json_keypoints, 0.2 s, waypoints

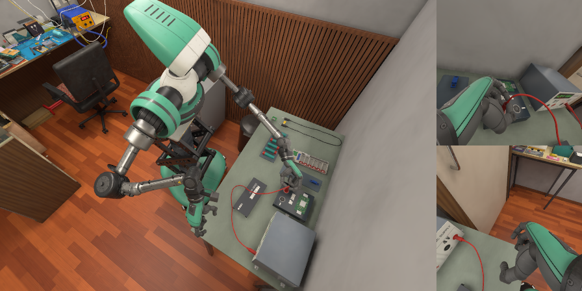R 401 -445 134, 46 17 -87, -13 -96 -26, 37, tips 15 11 114, 15 83 114, 6 44 74, -10 40 66, -22 39 59. L 646 -159 59, -11 -87 -47, -99 13 0, 0, tips 18 -36 106, 19 -57 107, 7 -43 67, -10 -41 59, -21 -39 54. Base. Camera 519 -607 945, -24 51 -83, 91 41 -2
{"right": {"points": [346.2, -465.8, 238.6, 405.0, -417.5, 141.4, 397.8, -472.5, 126.6], "thumb": [15.0, 10.9, 113.5], "index": [14.9, 83.0, 114.0], "middle": [5.9, 43.7, 74.4], "ring": [-9.5, 40.5, 65.7], "little": [-21.6, 39.5, 59.3]}, "left": {"points": [659.3, -54.6, 115.2, 635.9, -158.2, 58.5, 655.7, -160.8, 58.6], "thumb": [17.7, -36.5, 105.6], "index": [18.7, -57.3, 107.1], "middle": [6.6, -42.8, 67.1], "ring": [-10.1, -41.4, 59.5], "little": [-21.5, -39.4, 53.9]}, "base": [0.0, 0.0, 0.000]}

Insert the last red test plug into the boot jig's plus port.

{"right": {"points": [346.0, -465.9, 238.3, 404.8, -417.6, 141.2, 397.6, -472.6, 126.4], "thumb": [15.0, 11.2, 113.4], "index": [14.9, 83.0, 114.1], "middle": [5.9, 43.7, 74.5], "ring": [-9.6, 39.9, 65.3], "little": [-21.3, 39.5, 58.7]}, "left": {"points": [659.0, -54.6, 115.3, 632.5, -157.9, 58.6, 658.6, -161.3, 58.8], "thumb": [17.6, -31.6, 107.6], "index": [17.7, -62.0, 108.1], "middle": [6.6, -43.6, 73.7], "ring": [-10.2, -40.4, 64.8], "little": [-21.0, -39.3, 58.7]}, "base": [0.1, 0.0, 0.000]}
